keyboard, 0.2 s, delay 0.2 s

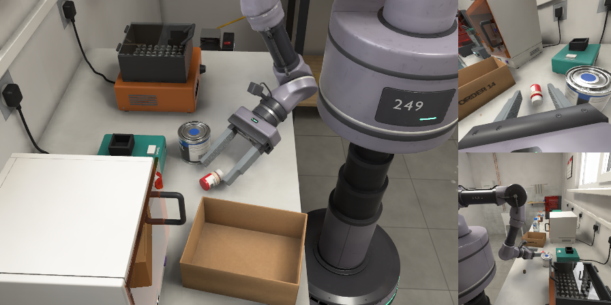R -25 689 669, -67 42 -61, -67 0 74, 64. Camera 725, 0 69 72, 100 0 0

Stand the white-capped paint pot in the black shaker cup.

> f3
